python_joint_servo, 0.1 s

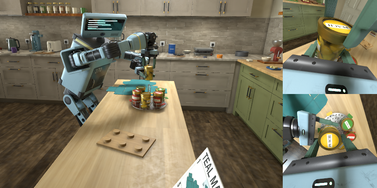R joints 132 14 -85 74 102 -103 -21, 548 -55 271, 0 0 -100, 99 -12 0, 72. L joints 105 24 -89 117 8 -59 -101, 555 -61 199, 79 -55 -27, -57 -82 0, 69. Torso joints 404. Base. Camera 1001 -1453 553, -32 89 -32, 94 35 1
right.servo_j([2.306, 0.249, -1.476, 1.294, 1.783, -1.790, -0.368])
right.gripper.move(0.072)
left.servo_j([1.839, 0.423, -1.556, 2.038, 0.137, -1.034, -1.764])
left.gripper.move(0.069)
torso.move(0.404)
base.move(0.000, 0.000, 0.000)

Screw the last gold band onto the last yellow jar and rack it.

right.servo_j([2.323, 0.253, -1.496, 1.302, 1.791, -1.776, 0.094])
right.gripper.move(0.058)
left.servo_j([1.841, 0.422, -1.555, 2.039, 0.137, -1.037, -1.765])
left.gripper.move(0.064)
